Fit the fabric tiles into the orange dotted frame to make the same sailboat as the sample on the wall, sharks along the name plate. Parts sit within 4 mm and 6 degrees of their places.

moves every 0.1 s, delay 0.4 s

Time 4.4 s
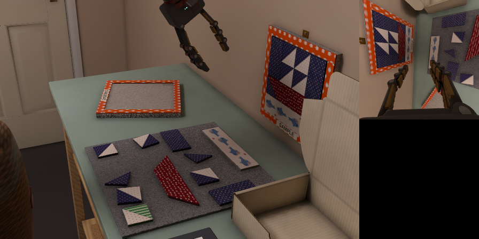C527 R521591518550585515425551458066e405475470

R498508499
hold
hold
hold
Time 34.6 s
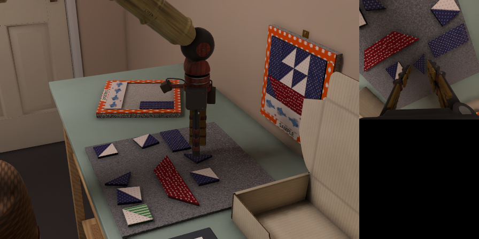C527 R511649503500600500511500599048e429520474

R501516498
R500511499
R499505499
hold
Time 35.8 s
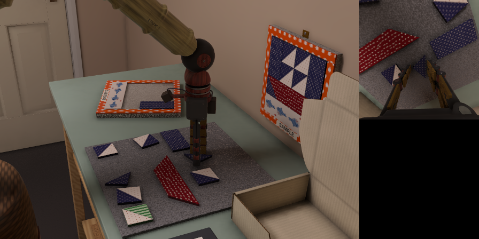C527 R512656503500600500512500599049e432522475

hold
R499497499500500500490
R499493499500500500490
R498486500500500499490
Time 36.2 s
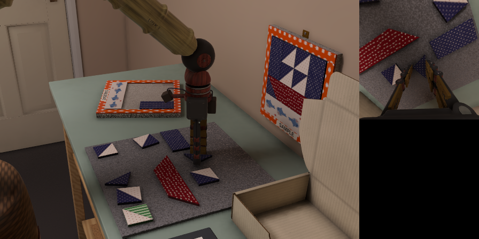C527 R512656503500600500512500599039e432522475

R496477503501501496500
R494470506503502494500
R490467512505503490500
R487468517507504486500
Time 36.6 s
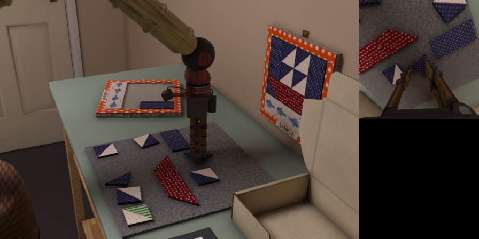C527 R512655503500600500512500599039e431522475

R485473522508505484500
R483477524510505484500
R481483526512505485500
R480485529513505486500
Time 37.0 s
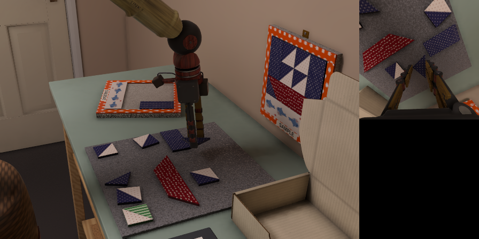C527 R509643507512599504515494599039e422515473

R477488532514506488500
R474489536515506491500
R470492540515507497500
R467494544513507502500
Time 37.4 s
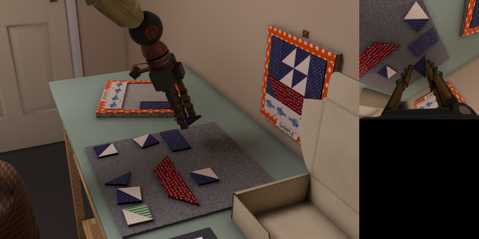C527 R503636516532593515519478596039e403507470

R466497547512507506500
R465499547511507508500
R465500547509507510500
R465501546507507511500
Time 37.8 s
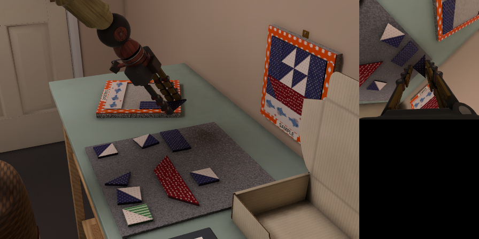C527 R493632531546584528524457587039e392505468

R467503542503507514500
R470505537498506517507
R474507532493506518500
R478507528490505517500
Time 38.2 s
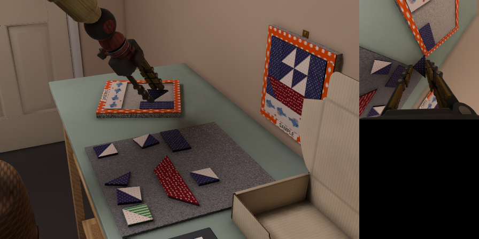C527 R479631550542584535538449577039e389505472

R482508522489505516500
R485508517488504515500
R487508513487504514500
R488509512486503514500
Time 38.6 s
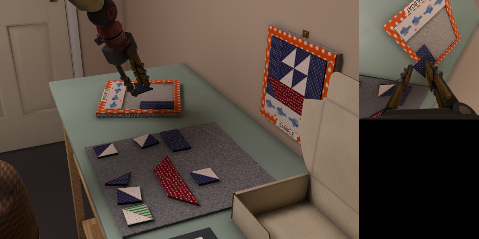C527 R465634567524593527557463574039e392507481

R489512511487503512500
R490515511488503510500
R491518508491503508500
R494519505494502506500
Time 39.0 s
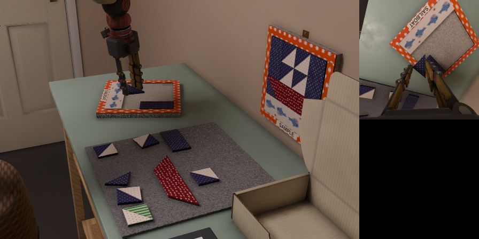C527 R460638574508599511566487574039e400512495

R497515502497501503500
R498508500
hold
hold
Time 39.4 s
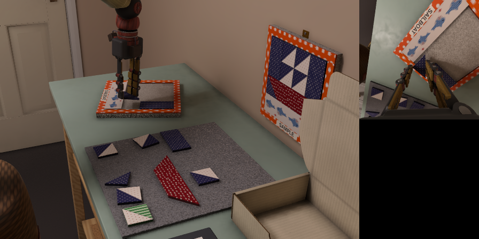C527 R455646579491599492569512571039e408521508

R500498499
hold
hold
hold
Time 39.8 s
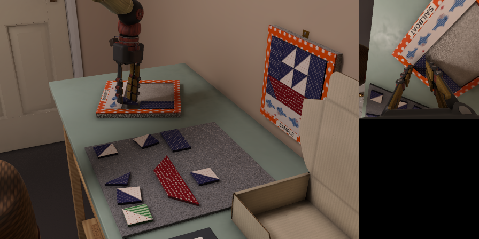C527 R454649580490599490569514571039e410524512

R500502498
R500506497502500499500
R500508497
R500505497
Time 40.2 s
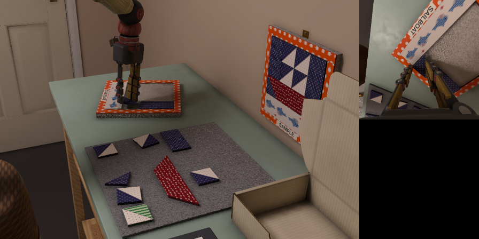C527 R455649580490599490569514571039e410525512

R499503497
R498501497
R498500498
R499499498500500500510
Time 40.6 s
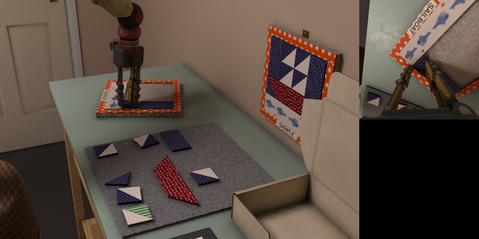C527 R455652579491599492569512571039e410525512

R499498499500500500508
hold
R499498499
hold
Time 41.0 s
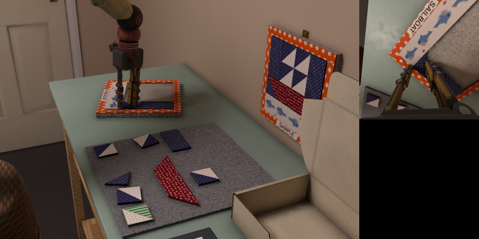C527 R454653579491599492569512571039e410525512

hold
hold
hold
R500493498
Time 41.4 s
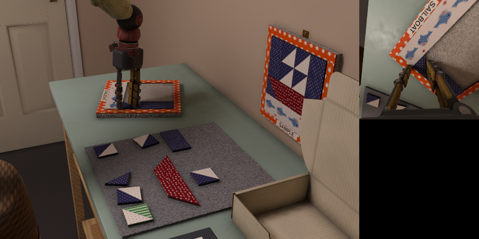C527 R454653579490599492569512571048e410525512

R501487497501500499500
R503481495504501497500
R505479493507502494500
R507480491510502491500
R508483489512502489503
R510487488513503488500
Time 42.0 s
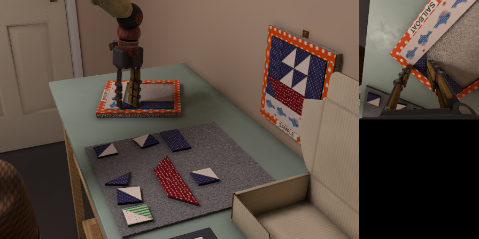C527 R455651579491599492569512571047e409524511

R512488487513504488510
R516489482513505489500
R520489476513507489517
R526491468510509491500
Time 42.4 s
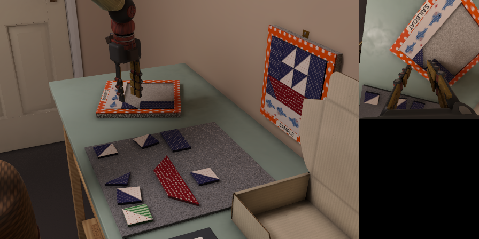C527 R458644575502600506572494569047e403516500

R530492463507510494500
R534495460504511497500
R535499459500511500500
R533501459496511504500
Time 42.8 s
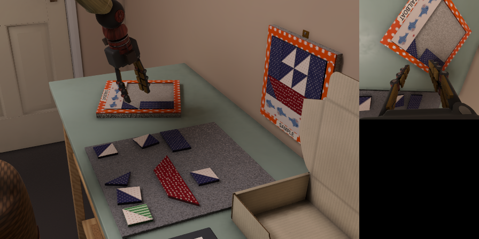C527 R465640568520595524574470560062e397510487

R530503462493510507500
R526505466491509510500
R522507471490508513500
R517509476490507514500
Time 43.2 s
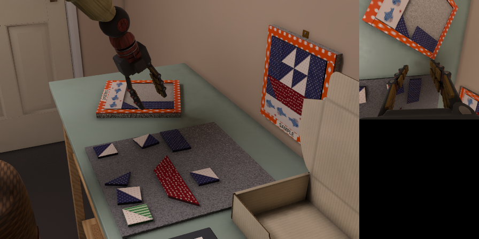C527 R479639553528592526580462546065e398508479

R513511481490505513500
R510513485492503510500
R507514489494503508500
R503512493
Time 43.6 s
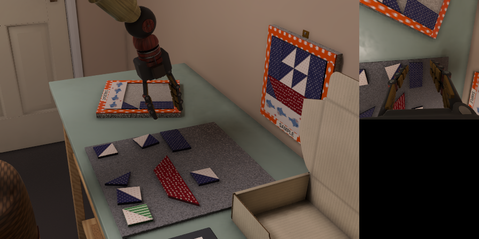C527 R490641539517598513590479538065e408511481

R501509497499501502500
R499503498
hold
hold
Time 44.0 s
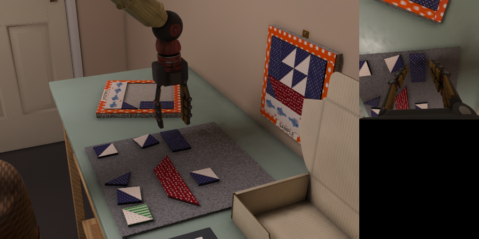C527 R495647533502600501594498534065e419517485

hold
R499507498500499500500
R498515496
R497516496
